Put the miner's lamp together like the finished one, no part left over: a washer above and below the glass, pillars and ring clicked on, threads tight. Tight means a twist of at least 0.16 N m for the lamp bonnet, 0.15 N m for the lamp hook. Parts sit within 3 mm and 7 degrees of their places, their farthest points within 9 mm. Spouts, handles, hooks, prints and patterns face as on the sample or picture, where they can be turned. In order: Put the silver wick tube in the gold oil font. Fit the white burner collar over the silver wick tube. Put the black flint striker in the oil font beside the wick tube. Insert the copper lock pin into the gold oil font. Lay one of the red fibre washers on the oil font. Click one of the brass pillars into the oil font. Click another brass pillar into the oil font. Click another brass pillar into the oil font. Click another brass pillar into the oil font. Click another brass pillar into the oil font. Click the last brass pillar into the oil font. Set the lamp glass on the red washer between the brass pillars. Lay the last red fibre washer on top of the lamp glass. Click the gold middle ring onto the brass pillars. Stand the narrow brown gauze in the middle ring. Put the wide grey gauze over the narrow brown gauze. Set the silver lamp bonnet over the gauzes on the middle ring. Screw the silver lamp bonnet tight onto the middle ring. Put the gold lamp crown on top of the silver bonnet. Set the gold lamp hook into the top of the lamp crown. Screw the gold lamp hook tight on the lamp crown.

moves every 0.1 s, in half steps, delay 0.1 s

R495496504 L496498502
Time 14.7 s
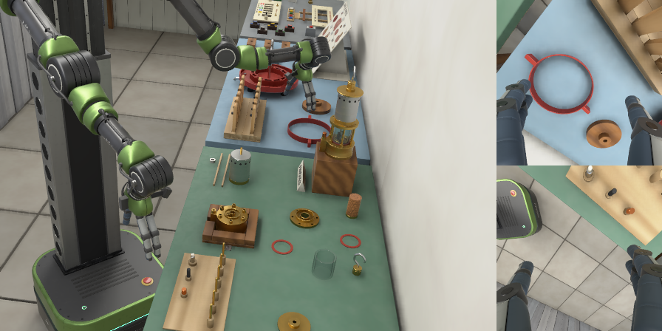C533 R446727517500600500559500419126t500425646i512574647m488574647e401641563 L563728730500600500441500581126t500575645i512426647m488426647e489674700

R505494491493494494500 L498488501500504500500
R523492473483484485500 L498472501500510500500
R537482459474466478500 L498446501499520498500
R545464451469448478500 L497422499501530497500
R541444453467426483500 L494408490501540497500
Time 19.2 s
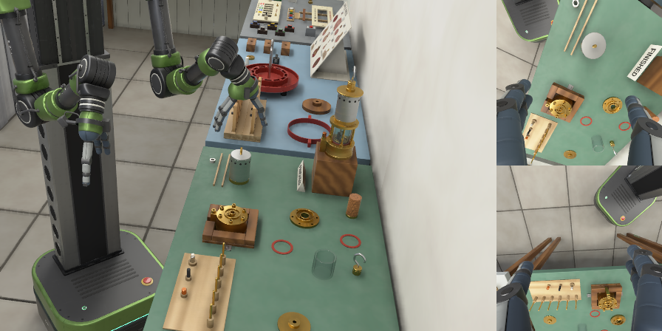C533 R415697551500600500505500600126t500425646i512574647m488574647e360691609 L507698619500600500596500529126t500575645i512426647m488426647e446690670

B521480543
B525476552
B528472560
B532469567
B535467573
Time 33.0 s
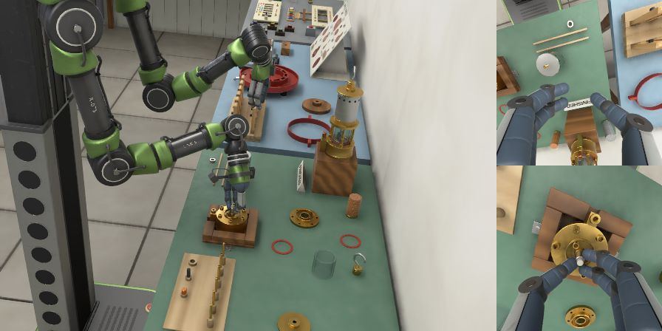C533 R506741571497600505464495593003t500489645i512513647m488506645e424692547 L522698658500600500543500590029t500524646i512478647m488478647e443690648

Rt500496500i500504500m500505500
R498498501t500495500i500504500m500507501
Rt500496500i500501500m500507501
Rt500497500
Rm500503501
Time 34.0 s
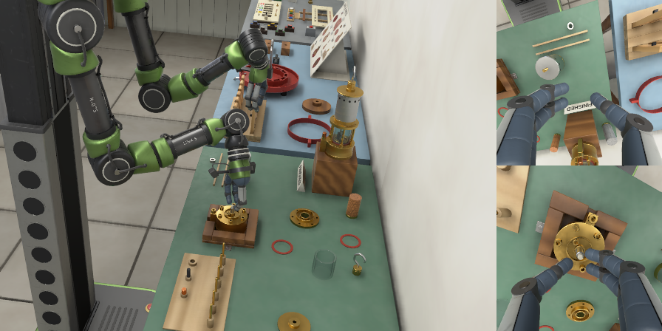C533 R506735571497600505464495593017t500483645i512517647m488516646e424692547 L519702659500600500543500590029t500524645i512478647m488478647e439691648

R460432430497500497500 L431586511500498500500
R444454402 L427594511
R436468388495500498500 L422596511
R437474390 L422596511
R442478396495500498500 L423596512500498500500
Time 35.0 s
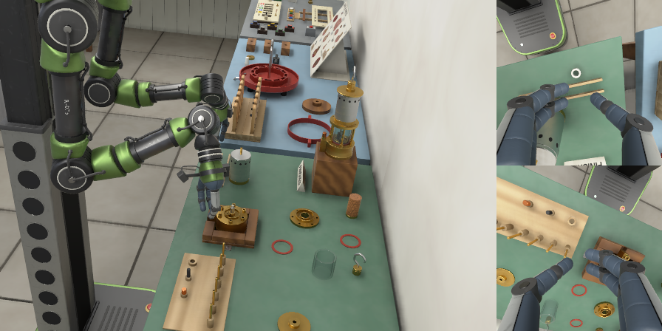C533 R488719538500600501464499593017t500483645i512517647m488516646e403693539 L489742664500600500541500591030t500524645i512478647m488478647e397691650

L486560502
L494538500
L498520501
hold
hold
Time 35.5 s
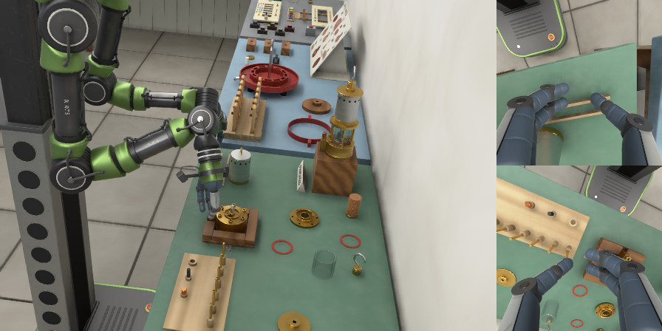C533 R488719538500600501464499593017t500483645i512517647m488516646e402693538 L486753664500600500541500591030t500524645i512477647m488478647e393690650

hold
L495494487500498500500
L491488473
L485482454
L480478441
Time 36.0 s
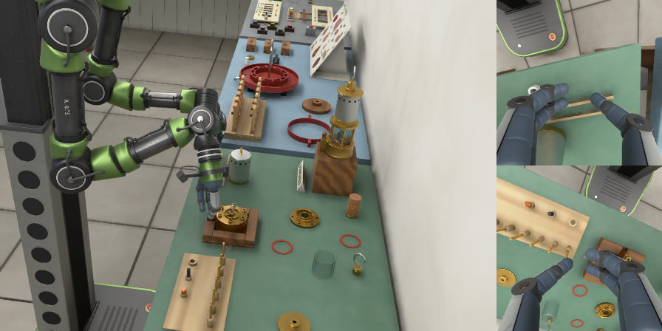C533 R488719538500600501464499593017t500483645i512517647m488516646e402693538 L486752662500600500541500591030t500524645i512477647m488478647e393689651

L480486437502500499500
L481496443
L486510460
L492520480
hold
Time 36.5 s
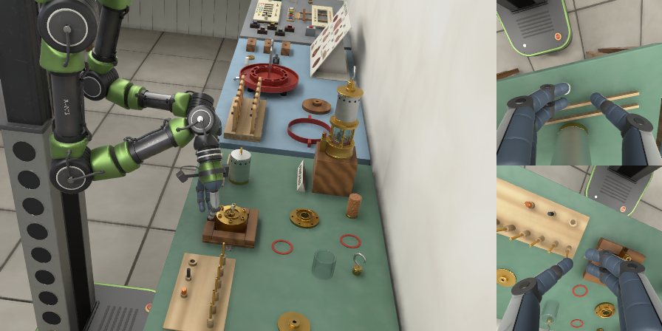C533 R488719538500600501464499593017t500483645i512517647m488516646e402693538 L482751650500600501541499591030t500524645i512477647m488477647e392689657

hold
L498502501
hold
hold
L496492484
L494488470497500499500
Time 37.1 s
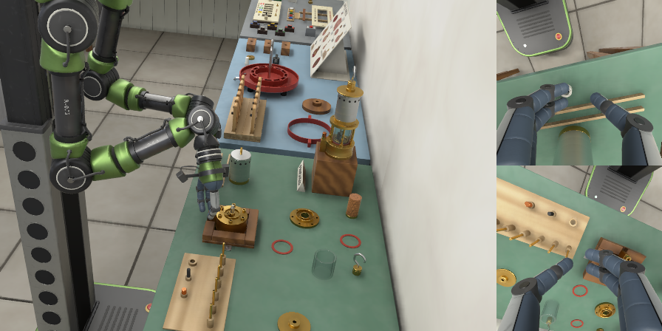C533 R488719538500600501464499593017t500483645i512517647m488516646e402693538 L482752650500600501541499591030t500524645i512477647m488477647e393689658

L493494468
L495508476
hold
L498508494
hold
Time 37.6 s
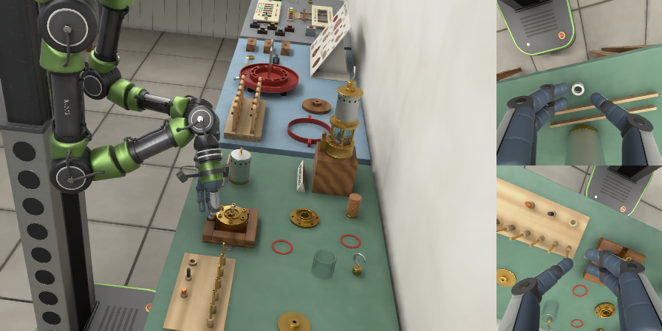C533 R488719538500600501464499593017t500483645i512517647m488516646e402693538 L481753645500600500540500591030t500524645i512477647m488477647e394689660

hold
L497498499
hold
L497502499
L497508499
L499512498
L499512498
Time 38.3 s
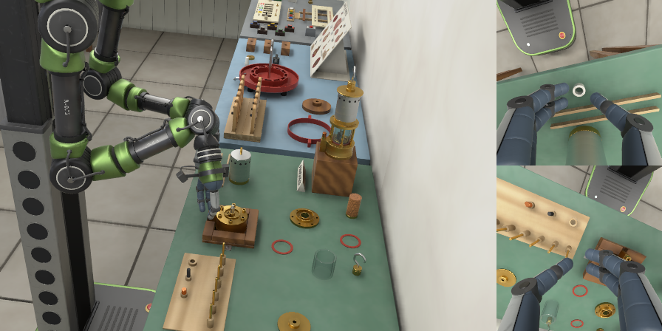C533 R488719538500600501464499593017t500483645i512517647m488516646e402693538 L481754644500600500541500591030t500524645i512477647m488477647e394689660

L500512500
L498514501
L498514501
L498512501
L498510501
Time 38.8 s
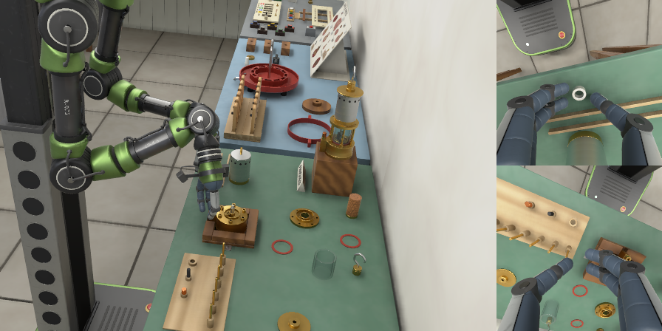C533 R488719538500600501464499593017t500483645i512517647m488516646e402693538 L481757644500600500541500591030t500524645i512477647m488477647e394689660

L498508501
L497508499
L498500501
hold
hold
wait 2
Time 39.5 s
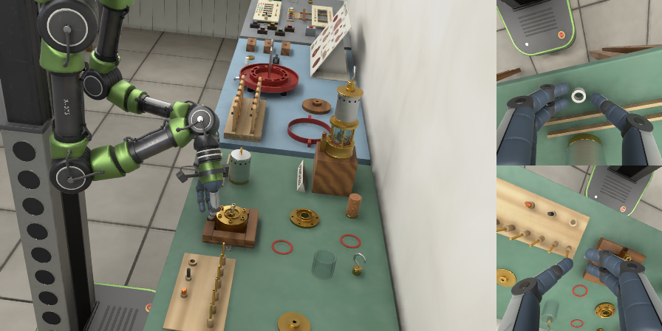C533 R488719538500600501464499593017t500483645i512517647m488516646e402693538 L481758645500600500541500591029t500524645i512477646m488478647e394689660

Li500499500
Lt500499500i500501500m500501500
L499498498t500496500i500505500m500505500
hold
Lt500495500i500505500m500505500
Lt500495500i500505500m500505500
L498500501t500496500i500505500m500505500
Lt500495500i500505500m500505500
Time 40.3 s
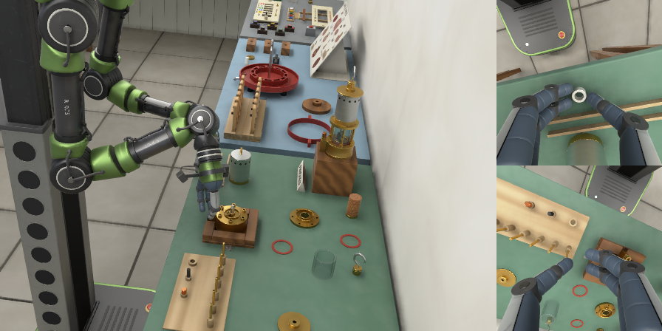C533 R488719538500600501464499593017t500483645i512517647m488516646e402693538 L481758644500600500541500591018t500518645i512483647m488483647e395689660

Lt500498500i500501500m500505500
Lt500501500m500505500
Lt500497499i500503499m500501499
Lt500494498i500506498m500502498
hold
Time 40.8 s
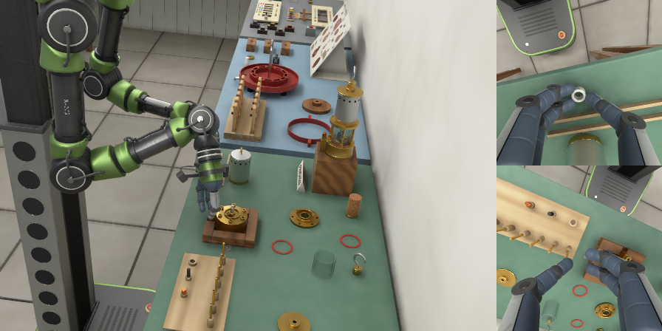C533 R488719538500600501464499593017t500483645i512517647m488516646e402693538 L481758644500600500541500591013t500516646i512485647m488488647e394689659

Lt500494498m500503499
L497490499500496500500t500494498i500506498
L497476499500490500500
L499460498500474500500
L499450498500458500500m500503499
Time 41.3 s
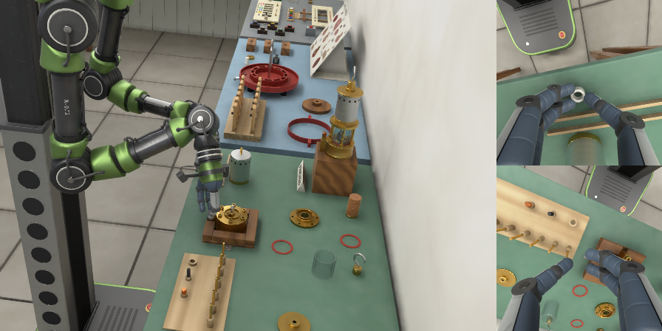C533 R488719538500600501464499593017t500483645i512517647m488516646e402693538 L481755644500600500537500593011t500515645i512486647m488489646e395689659

L504450483499440498500t500494498i500507498
L508454466498430496500t500493498m500504499
L534464441491430489500t500492497i500508497
L562476420482440477500
L581484404474446468500i500509497
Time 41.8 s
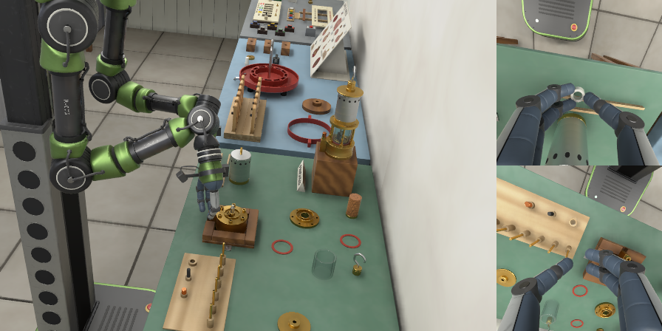C533 R488719538500600501464499593017t500483645i512517647m488516646e402693538 L485746638506600498493503600010t500514645i512485647m488489646e406692656

L588486394467444466500m500504498
L580484389459436469500
L569482385453426476500
L553480387450416484500
L537480392448410495500
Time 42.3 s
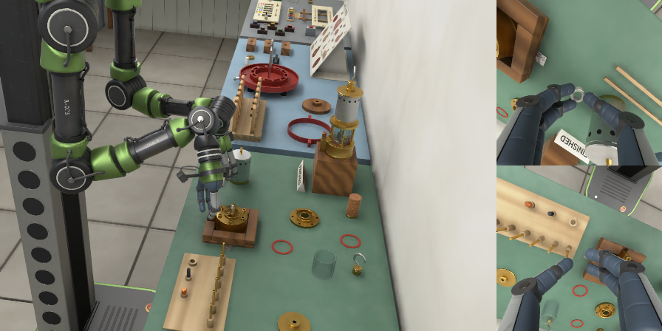C533 R488719538500600501464499593017t500483645i512517647m488516646e402693538 L503743614533592481453534581010t500514645i512485647m488490646e418693650

L519480399450406505500
L506480409452406515500
L492480419456406525500
L481478428460406534500
L470476439468408543500
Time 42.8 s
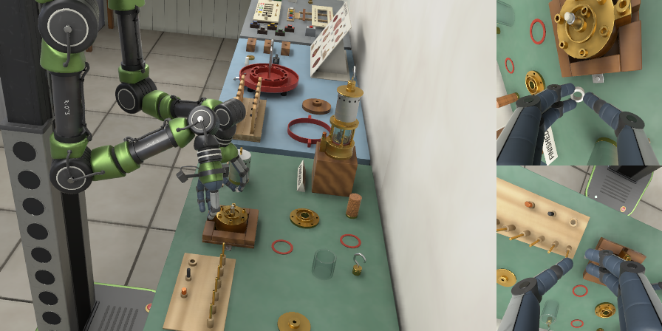C533 R488719538500600501464499593017t500483645i512517647m488516646e402693538 L507739595542588477416547525010t500514645i512485647m488490646e424693647

L464474450476410551500i500509496m500502499
L463474463485416554500
L466474475495424552500
L471474486505432548500
L474474494511438543500
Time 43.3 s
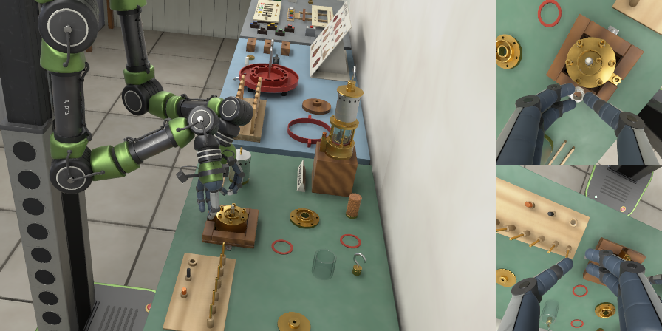C533 R488719538500600501464499593017t500483645i512517647m488516646e402693538 L500734584523596486410515459010t500514645i512485646m488489646e430692643

L484474493514438535500
L494476485513434527500
L511478469509428518500
L526478453504420509500
L534484447502416504500
